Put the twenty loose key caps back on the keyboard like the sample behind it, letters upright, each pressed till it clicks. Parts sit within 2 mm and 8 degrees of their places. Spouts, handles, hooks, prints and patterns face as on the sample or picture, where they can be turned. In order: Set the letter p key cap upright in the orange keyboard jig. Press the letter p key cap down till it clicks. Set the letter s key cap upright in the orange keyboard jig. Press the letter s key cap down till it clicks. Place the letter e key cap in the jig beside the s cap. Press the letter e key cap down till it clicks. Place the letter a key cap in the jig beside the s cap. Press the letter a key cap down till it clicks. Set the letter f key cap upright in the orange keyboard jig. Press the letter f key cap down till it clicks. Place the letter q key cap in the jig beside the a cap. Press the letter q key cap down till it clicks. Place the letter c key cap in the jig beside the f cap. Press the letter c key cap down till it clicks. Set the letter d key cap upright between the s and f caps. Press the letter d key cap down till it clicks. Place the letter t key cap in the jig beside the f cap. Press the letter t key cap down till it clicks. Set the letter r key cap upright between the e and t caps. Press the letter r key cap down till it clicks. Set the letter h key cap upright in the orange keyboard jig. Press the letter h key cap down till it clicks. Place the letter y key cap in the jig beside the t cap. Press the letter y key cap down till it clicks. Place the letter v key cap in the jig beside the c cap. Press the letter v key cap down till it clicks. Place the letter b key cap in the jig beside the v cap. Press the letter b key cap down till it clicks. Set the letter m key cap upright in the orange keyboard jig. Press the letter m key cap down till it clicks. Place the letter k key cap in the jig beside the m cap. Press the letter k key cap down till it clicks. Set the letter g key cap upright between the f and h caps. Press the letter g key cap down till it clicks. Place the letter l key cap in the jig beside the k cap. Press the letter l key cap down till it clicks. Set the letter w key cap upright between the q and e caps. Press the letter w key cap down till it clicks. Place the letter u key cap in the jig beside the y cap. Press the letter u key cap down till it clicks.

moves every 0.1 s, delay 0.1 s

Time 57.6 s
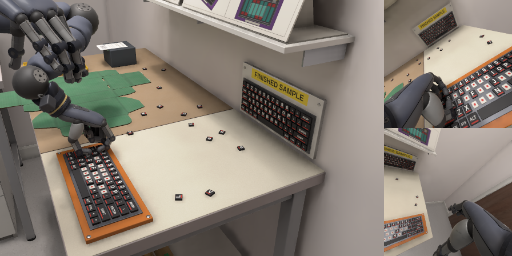C528 R445537379500600500594500467096t515488623i521606624m504606625r487607622l472604602e385504315 L441612434507599488411501455005t518468607i518441608m507456564r490458558l478459552e422547506

Lt499506501m500500506r500501504l500501504
L500498500t499505501m500500506e502494500
L501495500502501501500t499503500m500500506l500500503e503493498
L506494502509500502500t500501499m500500504r500500502
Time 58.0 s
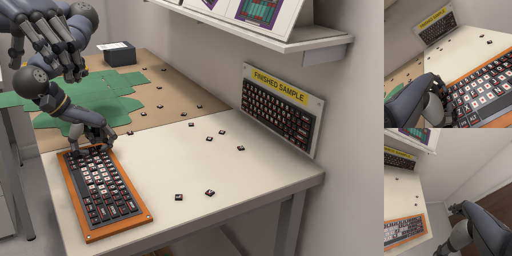C528 R445537379500600500594500467096t515488623i521606624m504606625r487607622l472604602e385505315 L441611434507599488411500455016t517475607i517432608m507456570r490459562l478460556e423546506

L512495504516500503500t500499499m500500503r500500502l500500502
L512498504517500502500
L508501503512500502500r500500502
L504506502506499501500t500499500r500500502
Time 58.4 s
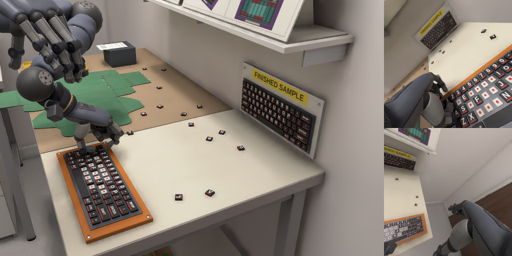C528 R445537379500600500594500467096t515488623i521606624m504606625r487607622l472604602e385505316 L445610436503600508411506456016t517475606i517432608m507456574r490459564l478460558e427544500

L501508501r500500502l501501502
L500510501
L500511501l501501501
L500510501
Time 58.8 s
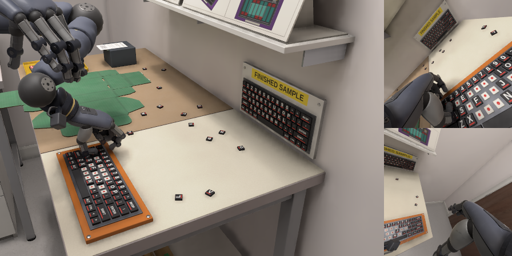C528 R444537379500600500594500467096t515488623i521606624m504606625r487607622l472604602e385504316 L445612436503599511411507455015t517474605i517432608m507456574r490459566l479461560e428545497

hold
hold
L501509502501500500500t502502503
L501508502t502502504
L501504502t502503504
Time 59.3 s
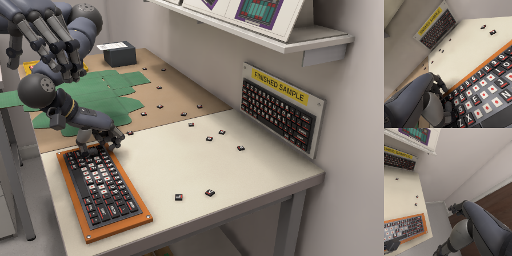C528 R444537379500600500594500467096t515488623i521606624m504606625r487607622l472604602e385505315 L445612436502599510411507455014t516473604i517432608m507456574r490459566l479461559e428546497

L502498502t502503505
L501492502t502504505
L501486502500500500500e500490503
L502485510498500502500t500500501
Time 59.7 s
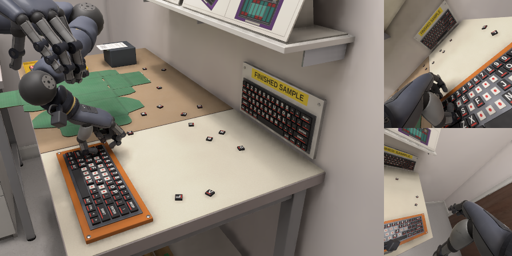C528 R445537379500600500594500467096t515488623i521606624m504606625r487607622l472604602e385505315 L446611437502599511411507455016t518475608i517432608m507456574r490459566l479461559e428545498

L504488521496499505500t499498498
L508492538496499504500t499498497
L512494552496499501500
L514496560496498499500
